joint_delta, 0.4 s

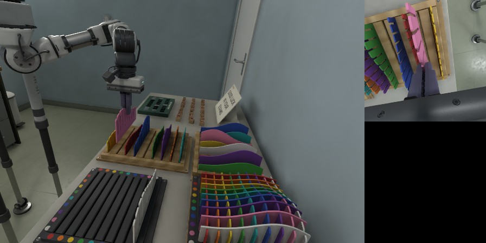R joints -50 107 85 117 73 87 23, 660 -81 117, 1 -1 -100, -100 2 -1, 2. Torso joints 566. Base. Camera 885 -706 397, -4 90 -43, 99 9 10

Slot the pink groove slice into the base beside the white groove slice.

R584537476412454538493498 B500500500
